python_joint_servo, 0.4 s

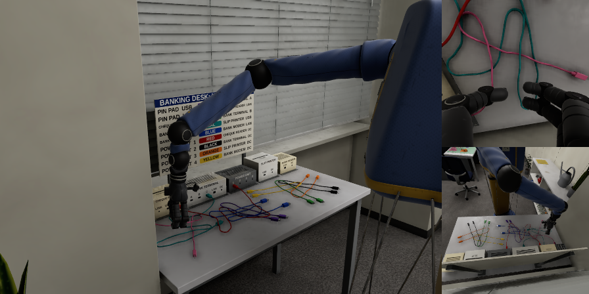R joints 85 8 -114 76 -59 -2 21, 823 101 52, 7 8 -99, -75 66 0, 25, tips 0 -25 159, 15 23 160, -15 24 160. Torso joints 858. Camera 118 1081 721, 44 -85 -29, -89 -45 -2
arm.servo_j([1.477, 0.133, -1.995, 1.334, -1.026, -0.037, 0.371])
arm.gripper.move(0.025)
arm.move_thumb(0.000, -0.025, 0.159)
arm.move_index(0.015, 0.023, 0.160)
arm.move_middle(-0.015, 0.024, 0.160)
torso.move(0.858)

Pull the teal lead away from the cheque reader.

arm.servo_j([1.465, 0.125, -1.999, 1.324, -1.035, -0.041, 0.383])
arm.gripper.move(0.021)
arm.move_thumb(0.000, -0.023, 0.158)
arm.move_index(0.015, 0.021, 0.160)
arm.move_middle(-0.015, 0.022, 0.160)
